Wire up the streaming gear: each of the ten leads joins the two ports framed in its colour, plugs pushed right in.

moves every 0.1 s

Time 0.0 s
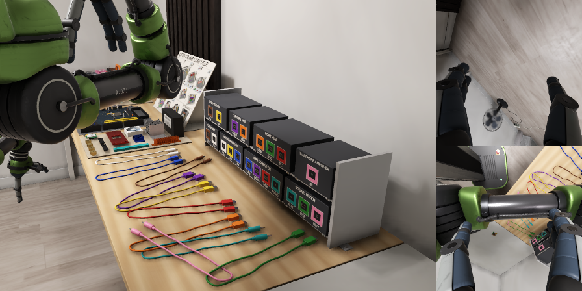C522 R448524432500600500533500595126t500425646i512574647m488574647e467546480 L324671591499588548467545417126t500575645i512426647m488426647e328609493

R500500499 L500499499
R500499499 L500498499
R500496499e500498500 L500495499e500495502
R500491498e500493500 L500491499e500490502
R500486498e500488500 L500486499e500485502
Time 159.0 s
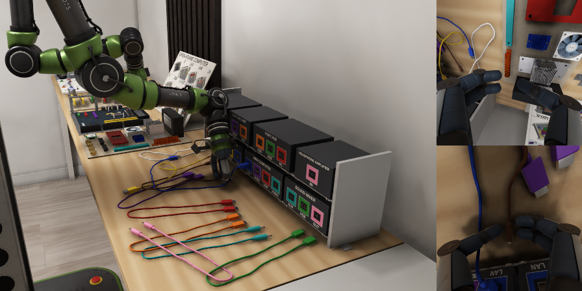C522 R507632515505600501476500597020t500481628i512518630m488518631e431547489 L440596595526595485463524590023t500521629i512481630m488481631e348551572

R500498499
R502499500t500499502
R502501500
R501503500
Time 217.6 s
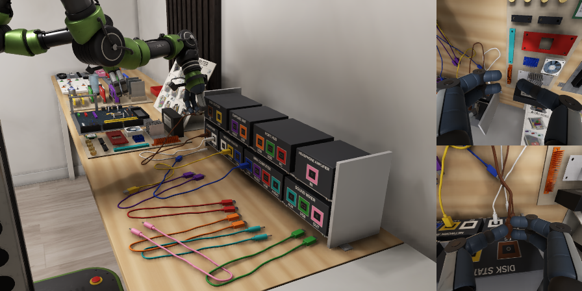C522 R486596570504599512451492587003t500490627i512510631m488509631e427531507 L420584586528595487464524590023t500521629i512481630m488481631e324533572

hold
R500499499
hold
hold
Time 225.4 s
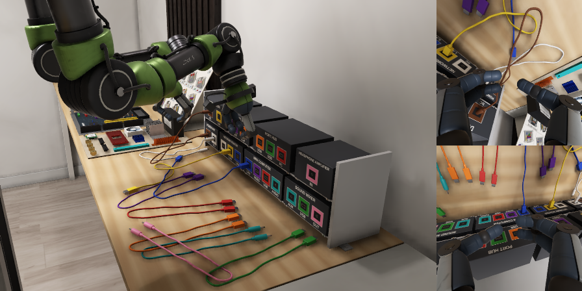C522 R518584484509595531455476586019t500482629i512518631m488518631e453538414 L470597554517598512409511539023t500521629i512481630m488480631e400540501

hold
hold
hold
hold
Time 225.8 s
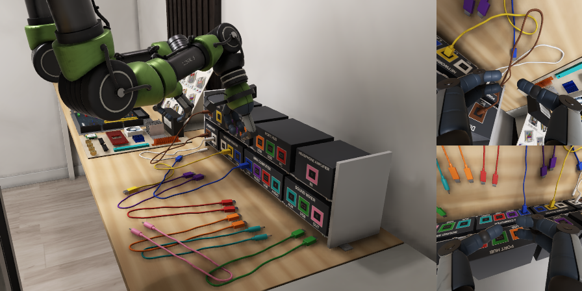C522 R519584483509595531455476586019t500482629i512518631m488518631e453538413 L470596554517598512409511539023t500521629i512481630m488480631e400540501

hold
L502500494
L504500488
L507501480
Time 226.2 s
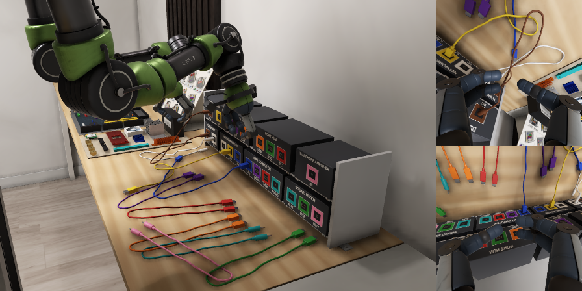C522 R519584484509595531455476586019t500482629i512518631m488518631e453538413 L471597552517598512409511539023t500521629i512481630m488480631e400540501

L509502474501501498500
L511503469501502496500
L512504467501502496500
L512508469499501497500
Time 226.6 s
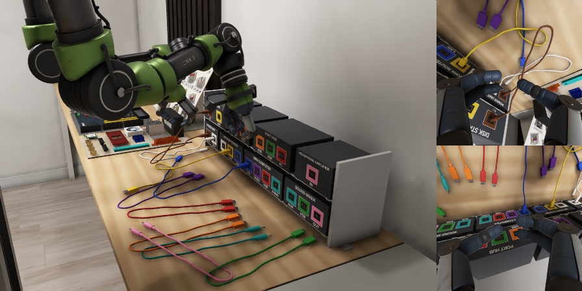C522 R519584484509595531455476586019t500482629i512518631m488518631e453538413 L474597544519597513409513540023t500521629i512481630m488480631e398540499

L510513473498500499500
L507522482497498503500
L504529491496496506500
L502533497496494509500
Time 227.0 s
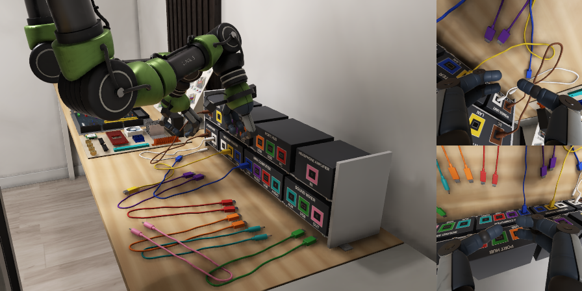C522 R519584483509595531455476586019t500482629i512518631m488518631e453538413 L478604536518598511409512539023t500521629i512481630m488480631e401540500

L501535500496493510500
L500535500496494509500
L500536500496495508500
L499535500497497506500
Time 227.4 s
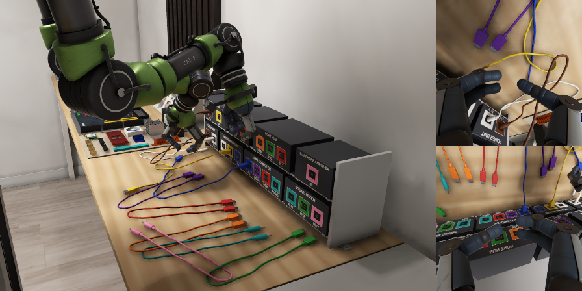C522 R519584484509595531455476586019t500482629i512518631m488518631e453538413 L478617536506600507405504531023t500521629i512481630m488480631e411538503

L498534501498498504500
L495526510499498502500
L491516520499498501500
L488507529
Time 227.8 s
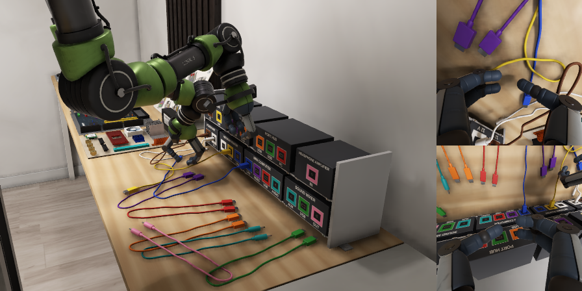C522 R519584484509595531455476586019t500482629i512518631m488518631e453538413 L477627539502600505404500529023t500521629i512480630m488480631e417537506

L487502532
L487500530
L488499527
L490499522
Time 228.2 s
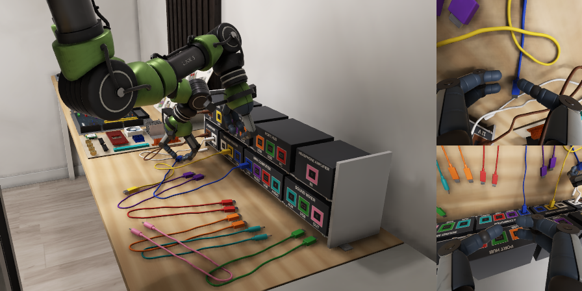C522 R519584484509595531455476586019t500482629i512518631m488518631e453538413 L473628548502600505404500528023t500521629i512480630m488480631e416537508

L492500517
L495504510
L498508504
L499510500
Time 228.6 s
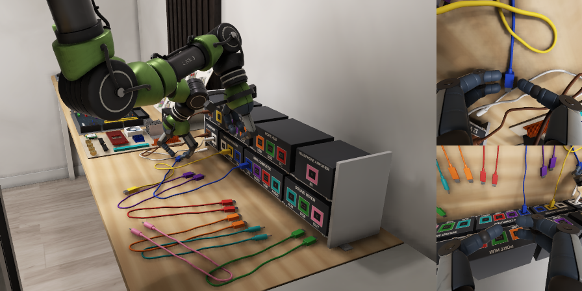C522 R519584484509595531455476586019t500482629i512518631m488518631e453538413 L470629554502600505404500528023t500521629i512480630m488480631e417536510

L499510499
L500508499
L500506499
Lt500501500
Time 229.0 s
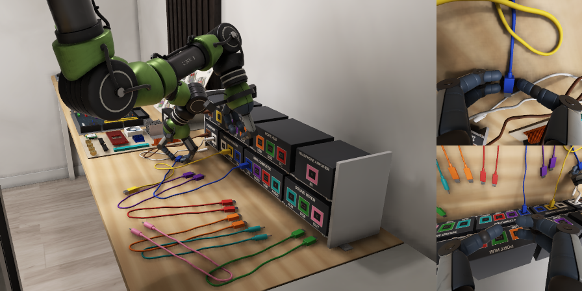C522 R519584484509595531455476586019t500482629i512518631m488518631e453538413 L470632554501600505404500528023t500521629i512480630m488480631e419536511

Lt500501501
hold
hold
Lt500497501i500504500m500505500
L499502499
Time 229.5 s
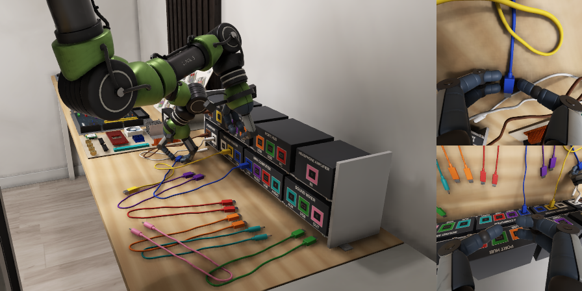C522 R519584484509595531455476586019t500482629i512518631m488518631e453538413 L470632554501600505404500528023t500521628i512481630m488480631e419536511

L499501499i500504500m500505500
Lt500497501i500504500m500505500
L500501499t500497501i500504500m500505500
Lt500496501i500504500m500505500
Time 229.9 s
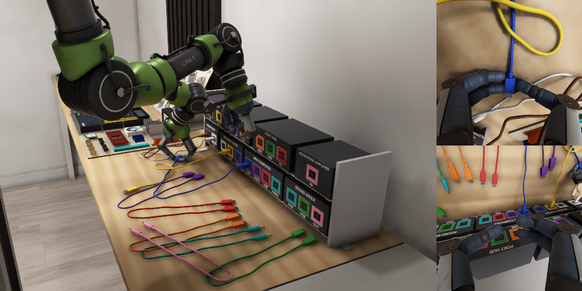C522 R519584484509595531455476586019t500482629i512518631m488518631e453538413 L470632554501600505404500528014t500517628i512485630m488486631e419536511

Lt500501501i500505500m500501500
Lt500496498i500503498m500504497
Lt500490495i500507496m500508495
L499501499t500486492i500510494m500512494
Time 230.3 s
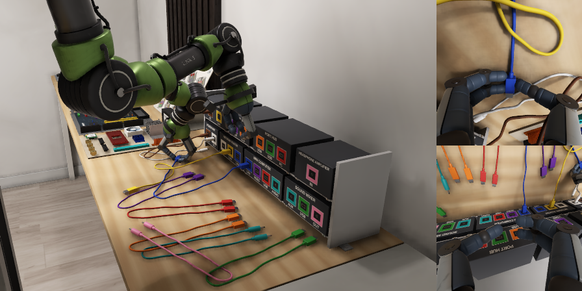C522 R519584484509595531455476586019t500482629i512518631m488518631e453538413 L470632554501600505404500528010t500516628i512488630m488488630e419536511

hold
hold
R504499490 L499493499
R511499479 L496486499
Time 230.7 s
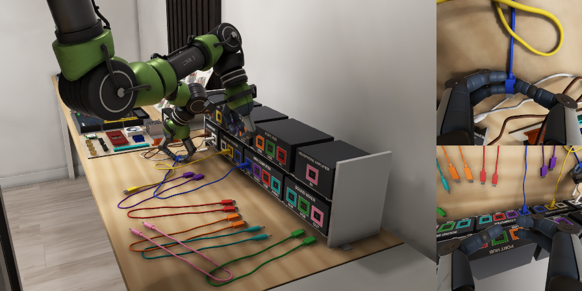C522 R519584483509595531455476586019t500482629i512518631m488518631e453538413 L470632554502600505404500528009t500514627i512488630m488489630e418536510

R518498466 L484482497500502500500
R521498459499500500500 L469482494500503500500t500490495i500509496m500509495
R520498460 L452485487500506500500t500492496i500507497m500507496
R516499467 L443487479501508500500
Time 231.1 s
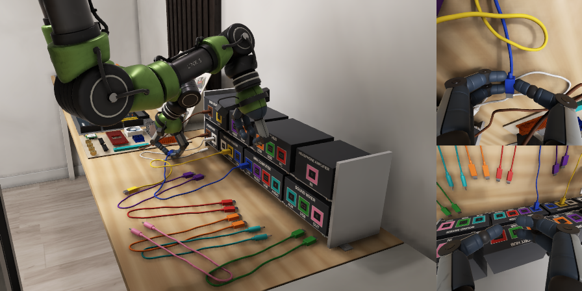C522 R526584471508595531455476586019t500482629i512518631m488518631e452539409 L462626552502600505405500531009t500514628i512488630m488489631e407539505

R510499479 L443484469501510500500t500491495i500508496m500509495
L450478461501511500500t500489494i500509495m500510495
L467468455500513500500t500488493i500510494m500511494
L483460451500514500500
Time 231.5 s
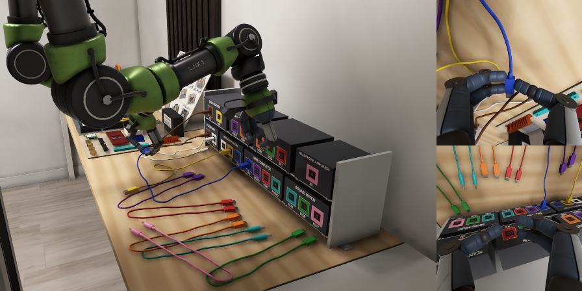C522 R528584466509595531455476586019t500482629i512518631m488518631e452539407 L445619540503600505410500543009t500514627i512488630m488489631e385539493

R500500500 L498455450501516497500
L507454450501518495500
L516458450502521491500
L525463451501522489500
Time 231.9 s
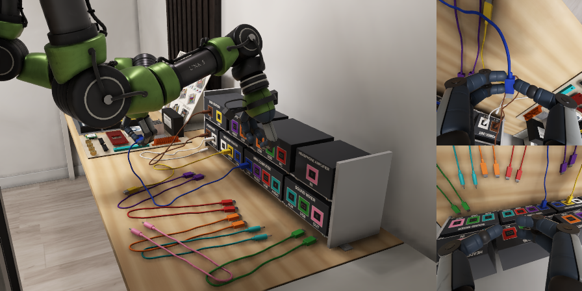C522 R529584466509595530455477586019t500482629i512518631m488518631e452539407 L446604523509599506421503561009t500514627i512488630m488489631e371537494

L535470452501523488500
L544477455500522490500
L553484460500520493500
L559491467500517498500
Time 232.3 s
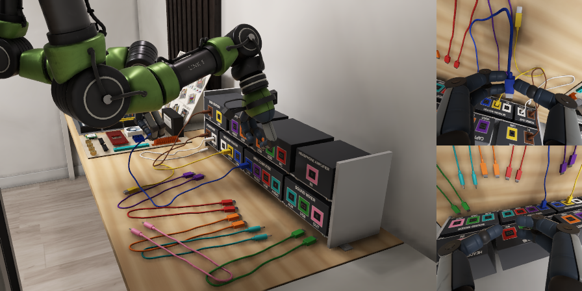C522 R528584466509595530455477586019t500482629i512518631m488518631e452539408 L458595510521598504438510578009t500514627i512488630m488489631e373537500

L562502482501512505500t500490495i500509496m500510495
L563513499502507510500t500492496i500507496m500508496
L560522516502505512500
L556527527502505511500t500491495i500508496m500509495
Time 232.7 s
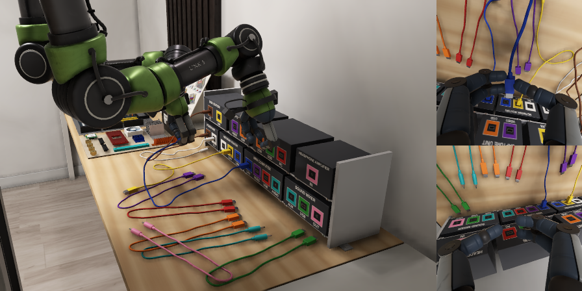C522 R529584466509595530455477586019t500482629i512518631m488518631e452539407 L479597505515599503448505586009t500514628i512488630m488489631e397540498

L552530533501506507500t500489494i500509495m500510494
L548532534501508503500t500488493i500510495m500511494
L541535530501508500500
L533536523500507499500
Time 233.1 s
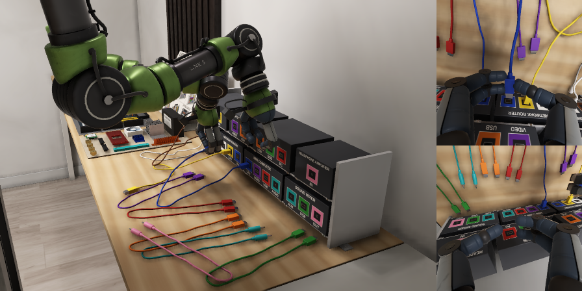C522 R529584466509595530455477586019t500482629i512518631m488518631e451539407 L497608516507600503455500589009t500514627i512488630m488489631e418537498

L526530517500505499500i500510494
L521522512
L514512507
hold
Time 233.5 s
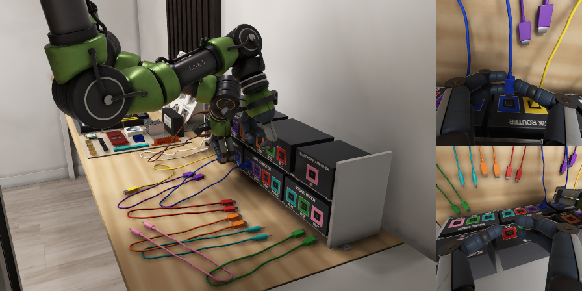C522 R529584466509595530455477586019t500482629i512518631m488518631e451539407 L507618522507600503460500592009t500514627i512488630m488489631e429533500

Lt500490494i500509495m500510494
Lt500492496i500507496m500508496
hold
hold
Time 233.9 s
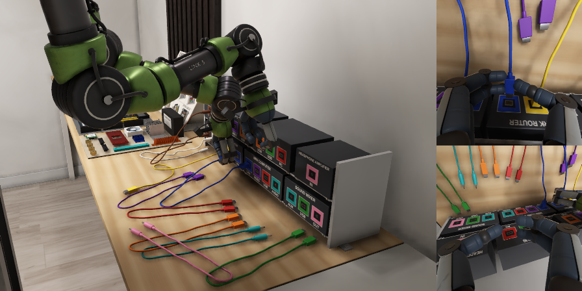C522 R529584466509595530455477586019t500482629i512518631m488518631e451539407 L508619522508600503460500592009t500514628i512488630m488489631e429533500

hold
hold
R499499501 L499500501
hold
L499499501
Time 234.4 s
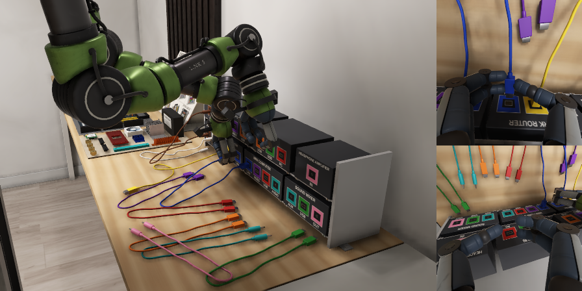C522 R529584466509595530455477586019t500482629i512518631m488518631e452539407 L508619522508600503460500592009t500514628i512488630m488489631e429533500

hold
hold
L502499502498502500500
L504499504495504499500
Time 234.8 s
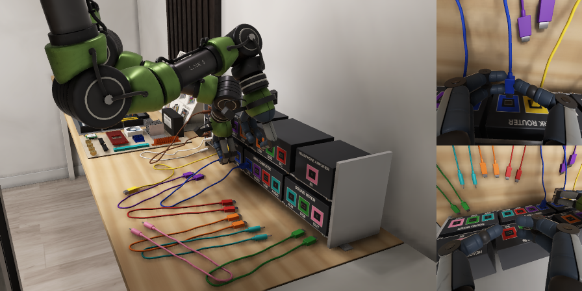C522 R529584466509595530455477586019t500482629i512518631m488518631e452539407 L508619523508600502461501592009t500514628i512488630m488489631e429533500

L506499505494504499500
L506500504495504499500
L506500504
L505500503
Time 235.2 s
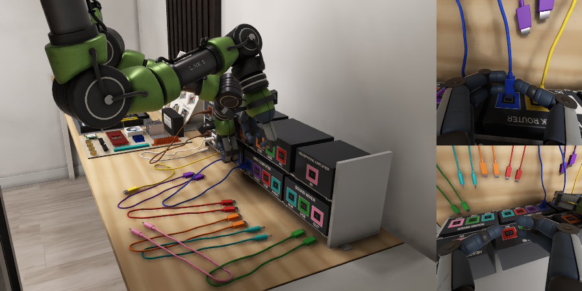C522 R529584466509595530455477586019t500482629i512518631m488518631e452539407 L510619524509600496465507593009t500514628i512488630m488489631e431533502

L505499502499500500500
L505499502
L506499502
L505499503
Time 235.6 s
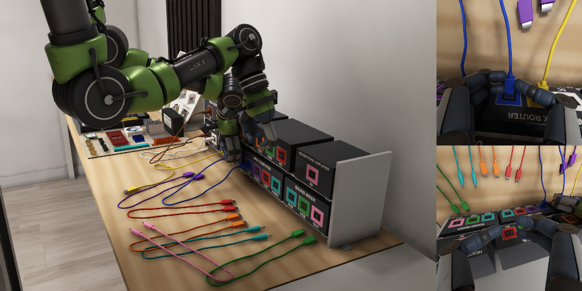C522 R529584466509595530455477586019t500482629i512518631m488518631e452539407 L512619525508600495465507593009t500514628i512488630m488488631e433532502

L504499502t500491495i500508496
R499500500 Lt500490494i500509495m500510494
Lt500489493i500510495m500511494
Lt500488493
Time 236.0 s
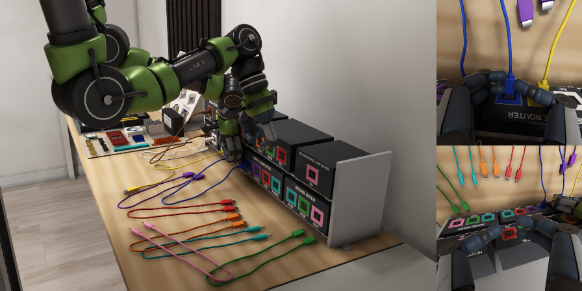C522 R528584466509595530455477586019t500482629i512518631m488518631e452539407 L513619525508600495465507593009t500514627i512488630m488488631e434531502

hold
hold
L503498502t500483488i500515491m500516490
L505498503t500479484i500519489m500519488
L507497504i500519488m500520487
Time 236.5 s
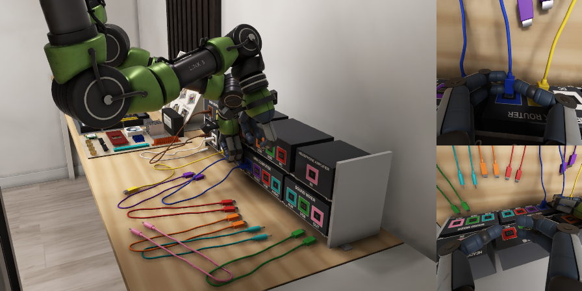C522 R528584466509595530455477586019t500482629i512518631m488518631e452539407 L513619525508600495465507593008t500513627i512487630m488488631e435531503

L508497504
L510496505
L512496506
L513496507
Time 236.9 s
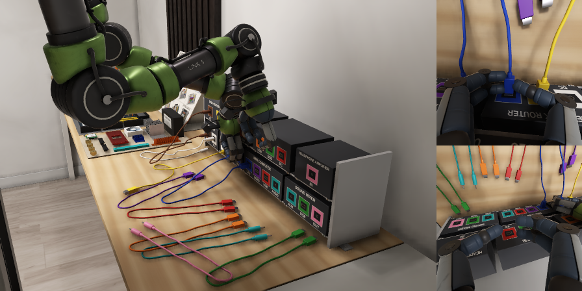C522 R528584466509595530455477586019t500482629i512518631m488518631e452539408 L514619526508600495465507593008t500513626i512487630m488488631e436530503

L515495507
L517495508
L518495508
L517495508
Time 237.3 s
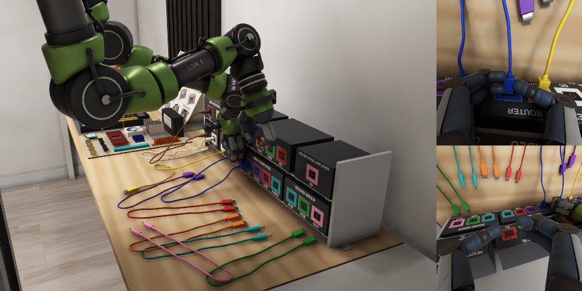C522 R528584466509595531455477586019t500482629i512518631m488518631e452539408 L515619526509599496465507593008t500513626i512487630m488488631e437529503

hold
hold
hold
L507497503
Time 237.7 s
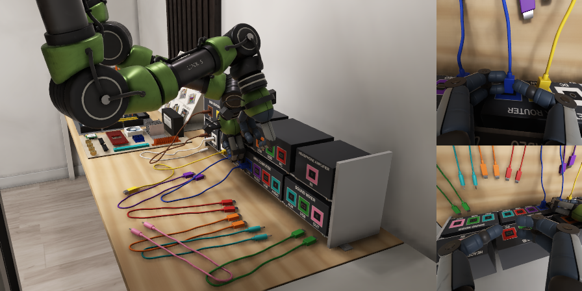C522 R528584466509595531455477586019t500482629i512518631m488518631e452539408 L515619526510599496465507593008t500513626i512487630m488488631e437530503

L500498500t500484489i500515492m500516491
L499499499t500494497i500506498m500506498
L499499499t500501500i500499500m500499500
Lt500502500i500498500m500498500
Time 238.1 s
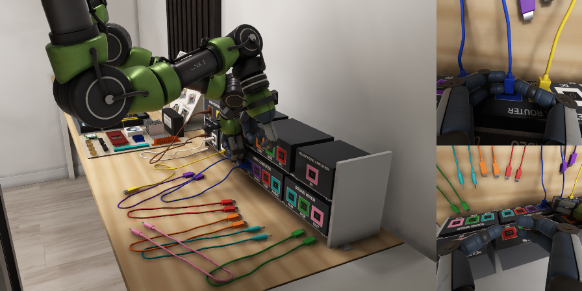C522 R529584466509595530455477586019t500482629i512518631m488518631e452539408 L515619526510599496465508593011t500514627i512486630m488487631e435531503

L500499500t500503500i500497500m500497500
Lt500503500i500497500m500497500
Li500497500m500497500
Li500497500m500497500
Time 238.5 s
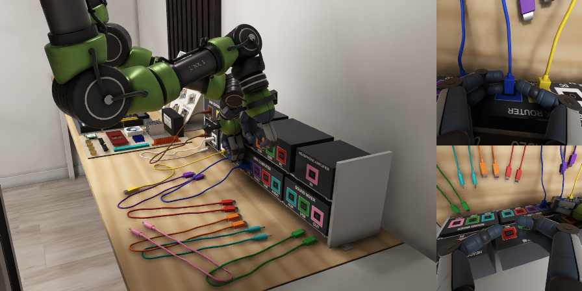C522 R529584466509595530455477586019t500482629i512518631m488518631e452539407 L515619526510599496465507593017t500517627i512483630m488484631e436530503

Lt500501501m500497499
L499501500501496502500t500501502
L498502500502493503500t500502502
Lm500499500
L498501500500496502500
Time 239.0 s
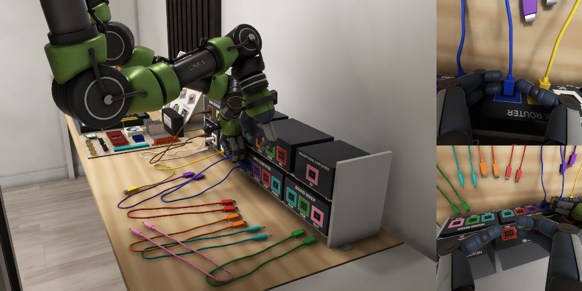C522 R529584466509595530455477586019t500482629i512518631m488518631e452539407 L515619526508600498460505591020t500519628i512481630m488481630e438529503

hold
Lt500502501
hold
hold
Lt500496501i500505500m500505500
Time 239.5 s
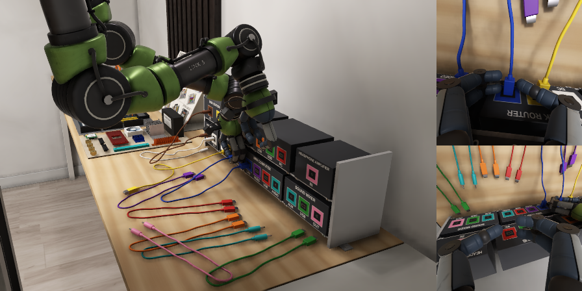C522 R529584466509595530455477586019t500482629i512518631m488518631e452539407 L515619526508600498458505591021t500519629i512481630m488481630e438529503

hold
Li500505500
Lt500495500i500505500m500505500
Lt500499500i500505500m500499500
Lt500495497i500503498m500504498
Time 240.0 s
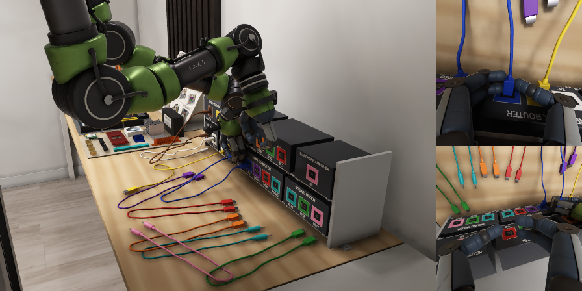C522 R529584466509595530455477586019t500482629i512518631m488518631e452539407 L514620526508600498458505591011t500515630i512487631m488486631e438529503

L499500500500500501500t500485489i500511493m500512493
Lt500477480i500518488m500519488
Lt500476479i500519487m500520487
Li500519488m500521488
